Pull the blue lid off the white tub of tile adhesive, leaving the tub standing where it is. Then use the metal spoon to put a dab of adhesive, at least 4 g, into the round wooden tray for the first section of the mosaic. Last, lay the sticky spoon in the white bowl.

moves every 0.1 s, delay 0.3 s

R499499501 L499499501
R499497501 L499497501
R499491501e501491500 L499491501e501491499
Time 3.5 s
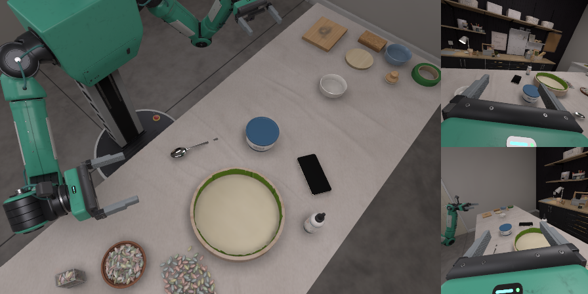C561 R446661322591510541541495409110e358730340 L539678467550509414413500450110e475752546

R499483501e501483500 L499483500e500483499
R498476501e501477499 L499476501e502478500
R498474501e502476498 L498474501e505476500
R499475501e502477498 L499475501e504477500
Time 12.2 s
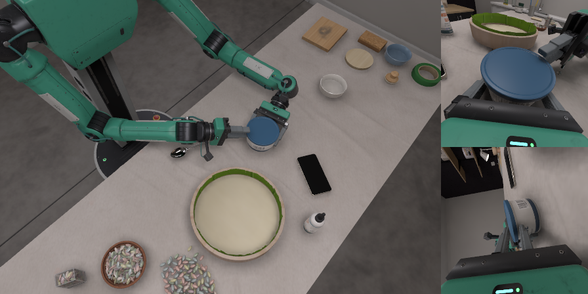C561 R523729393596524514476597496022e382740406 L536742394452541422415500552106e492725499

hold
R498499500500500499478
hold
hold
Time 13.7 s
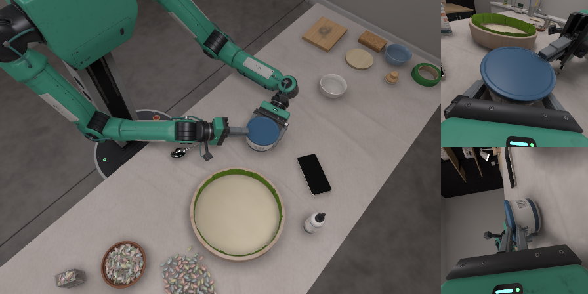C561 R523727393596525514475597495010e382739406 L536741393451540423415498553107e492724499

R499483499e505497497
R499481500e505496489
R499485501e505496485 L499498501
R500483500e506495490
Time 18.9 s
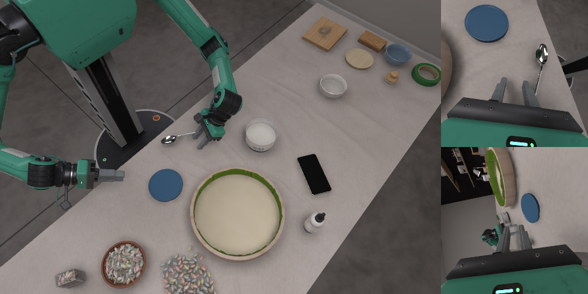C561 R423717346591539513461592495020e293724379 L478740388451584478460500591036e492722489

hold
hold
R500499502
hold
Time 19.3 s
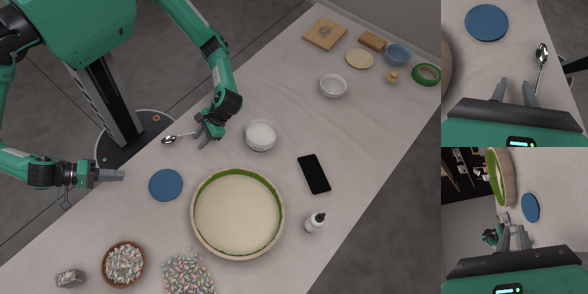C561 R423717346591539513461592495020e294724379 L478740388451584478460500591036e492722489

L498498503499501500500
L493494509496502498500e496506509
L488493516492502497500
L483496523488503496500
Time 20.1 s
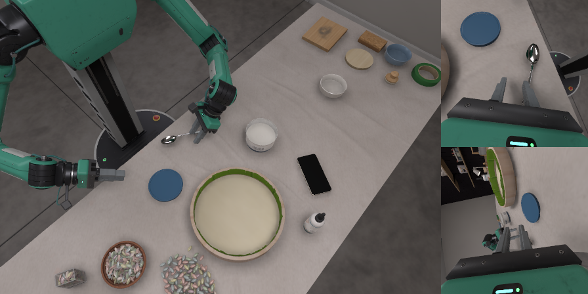C561 R423716346591539513461592495020e294724379 L472739397455583467465518592036e490727503

hold
hold
hold
L500500501501500500485
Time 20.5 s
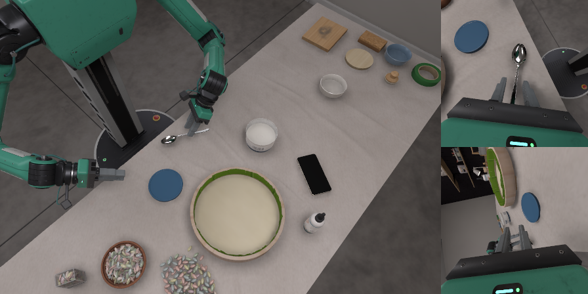C561 R423717346591539513461592495020e294724378 L469740400456581462468525591036e488728508

L500501501503500501500
L499503501505499502500
L498504501506499502500
L499504501505499502500
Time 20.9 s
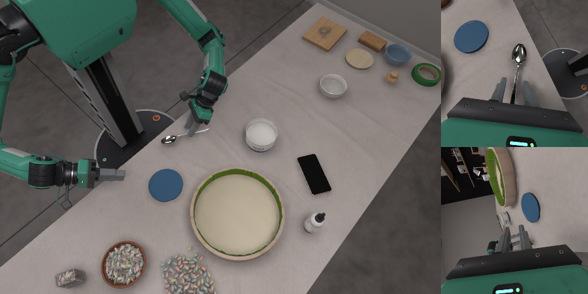C561 R423717346591539513461592495020e294724378 L469740400455582463468523592021e488728507

L500504501
L499504501
L499504501
L500504501
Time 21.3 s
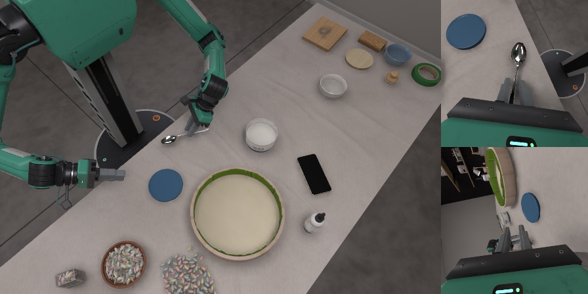C561 R423717346591539513461592495020e294724379 L469743400453583469465515593021e489728505

L500504501e496503500
L500504502
L500499501
hold
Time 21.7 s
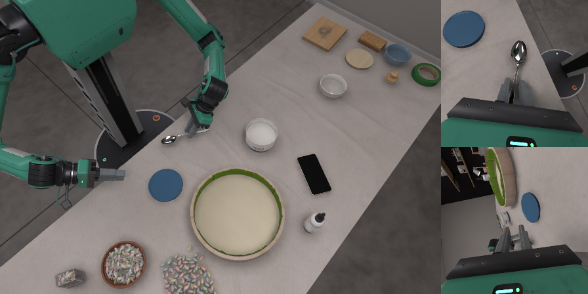C561 R423717346591539513461592495020e294724379 L469744400453583469466515593021e488729506

hold
hold
hold
hold
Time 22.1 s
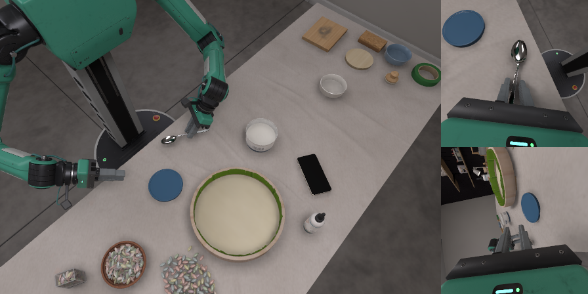C561 R423717346591539513461592495020e294724378 L469744400453583469466515593021e487729506

L500500502
L500500502500500500479
hold
L500500501
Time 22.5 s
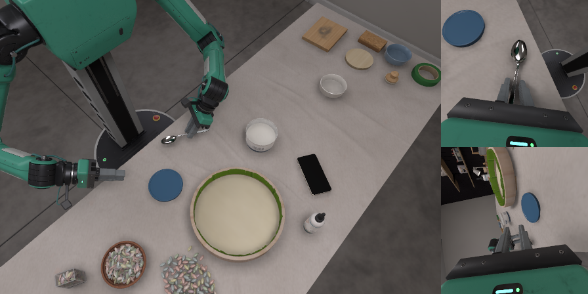C561 R423717346591539513461592495020e294724379 L469744400453583469466515593021e487729506

hold
hold
hold
L500490501501499499500
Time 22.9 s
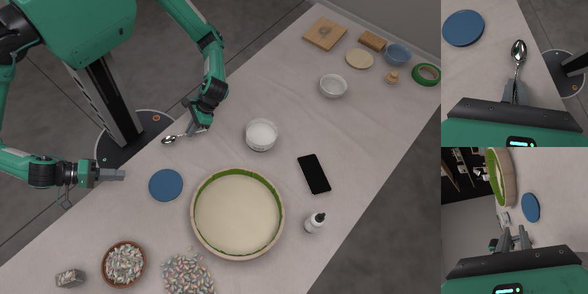C561 R423717346591539513461592495020e294724379 L469745400453583469466515593008e487729506

L502478502502499497500
L512468503504499495500
L523464504506498494500
L531464504507497494500e531470486
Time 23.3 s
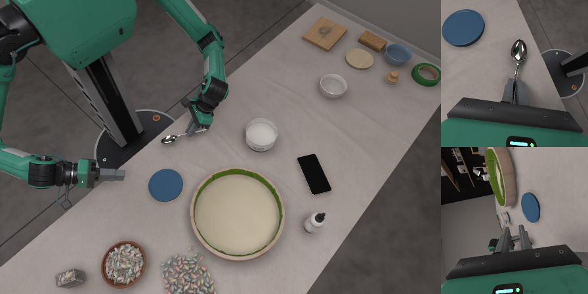C561 R423717346591539513461592495020e294724378 L469742400455584470465514592008e489727504

L536466504507497493500e541457492
L541470505507497493500e546446497
L544473505507497493500e539448498
L546478505508497493500e531452498
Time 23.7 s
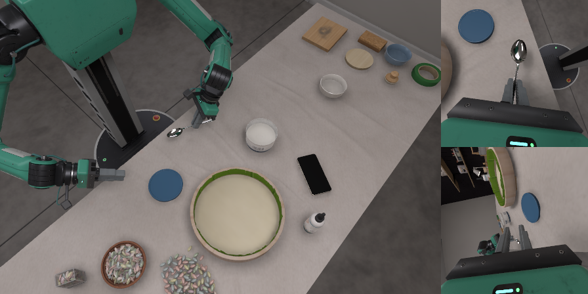C561 R423717346591539513461592495020e294724379 L482725401466591477462509592008e503714499

L548483504508497492500e523459497
L550488503507497492500e519461497
L550491503507497493500e514468495
L551491504507497492500e512468494
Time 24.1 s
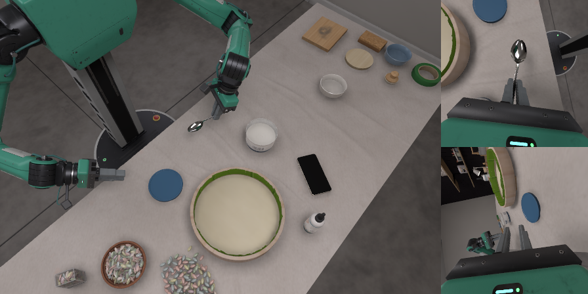C561 R423717346591539513461592495020e294724379 L500716402475596486459503591008e517693499

L551491503507497492500e511466492
L551491503507497492500
L550491503507497492500
L550492502507498492500
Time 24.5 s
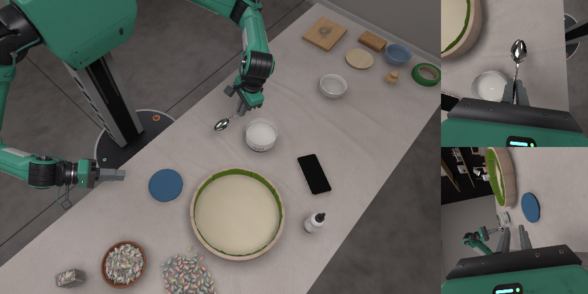C561 R423716346591539513461592495020e294724379 L525711403488599497454497589008e523678496

L548492502507498492500
L538494502506498493500
L526495501504498495500
L513497501
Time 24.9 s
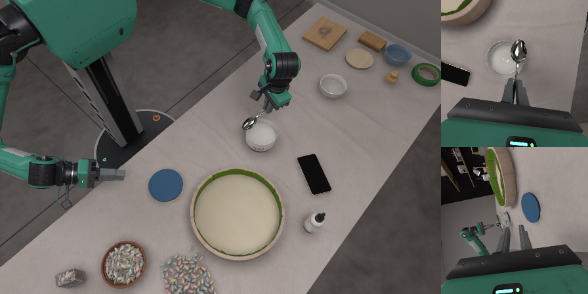C561 R423717346591539513461592495020e294724379 L545708404498600506450493587008e524669490

hold
hold
hold
hold
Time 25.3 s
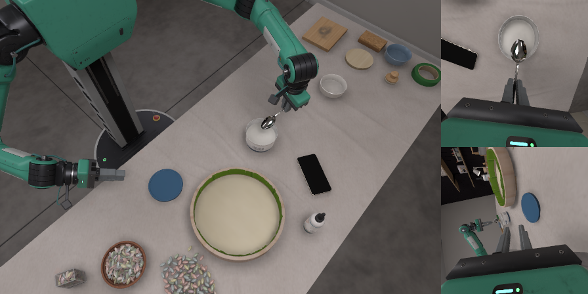C561 R423717346591539513461592495020e294724379 L555707404503599512448492585008e524666486

hold
L498500500
hold
hold
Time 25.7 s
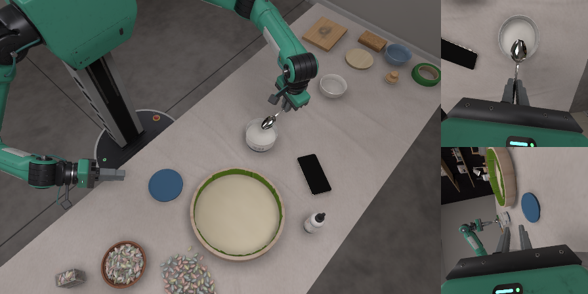C561 R423717346591539513461592495020e294724379 L555707404503599511448492585008e524666486

hold
L500508502502500496500
L500518502504500492500
L498524501504501491500
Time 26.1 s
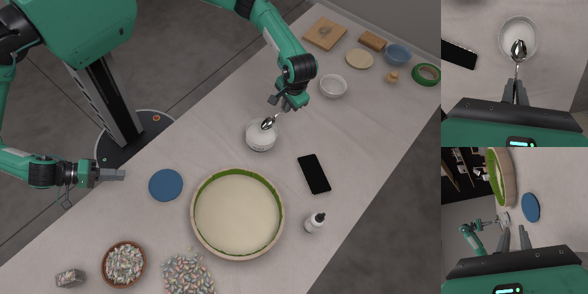C561 R423717346591539513461592495020e294724379 L555707404503599511448492585008e524666486

L497525500503501492500
L496524499502500496500
L494522498
L493519498
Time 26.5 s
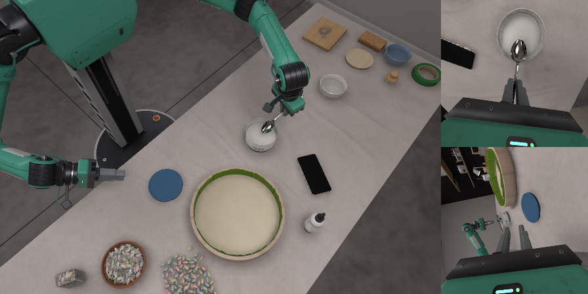C561 R423717346591539513461592495020e294724379 L554715404514598516448493585008e523670486

L492516498498500502500
L492510497496500506500
L491505497495500509500
L494502498494500511500
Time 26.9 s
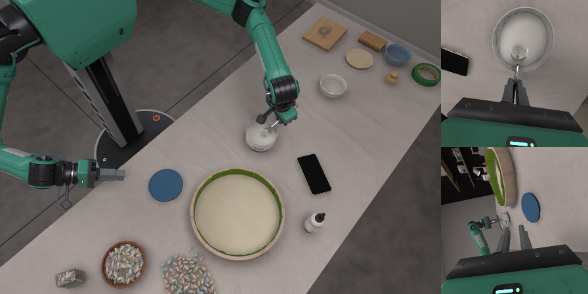C561 R423717346591539513461592495020e294724379 L552725403516597517447493585008e522674485

L498499500493500513500
L501496502492500515500
L504494503491500517500
L505492504491500517500
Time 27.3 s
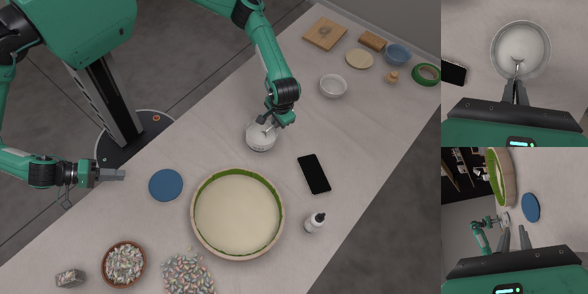C561 R423717346591539513461592495020e294724379 L549727401501600510449492585008e522676486

L505490504491500516500
L504489504491500516500
L504489503491499516500
L503490502493499514500
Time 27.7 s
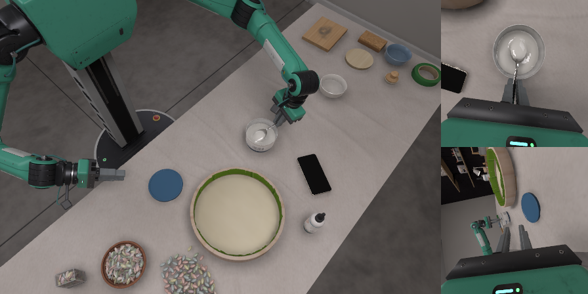C561 R423717346591539513461592495020e294724379 L551725402473596495451491587008e522677488

L501492502495500510500
L500495501497501505500
L499498501499500502500
hold
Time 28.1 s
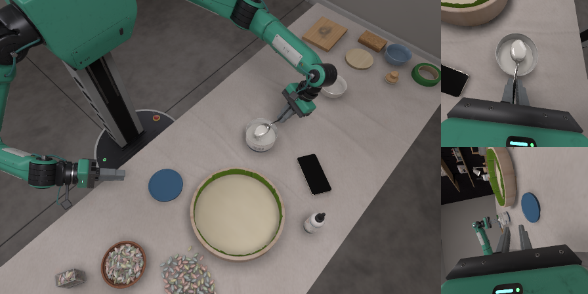C561 R423717346591539513461592495020e294724379 L553721403454587485453490588008e521677486

hold
hold
hold
hold
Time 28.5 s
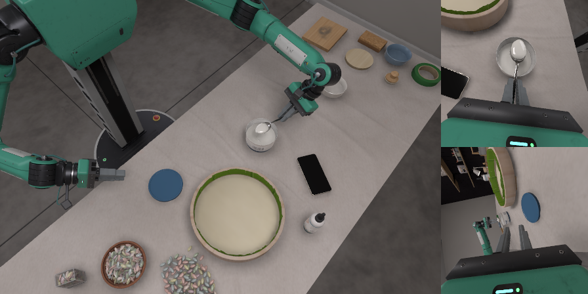C561 R423716346591539513461592495020e294724379 L553721403452587484453490588008e521677486

hold
hold
hold
hold
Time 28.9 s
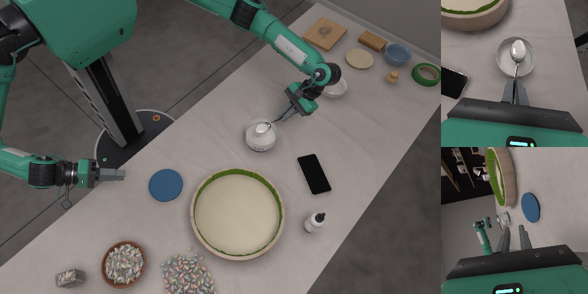C561 R423717346591539513461592495020e294724379 L553721403452587485453490588008e521677486

hold
hold
hold
hold
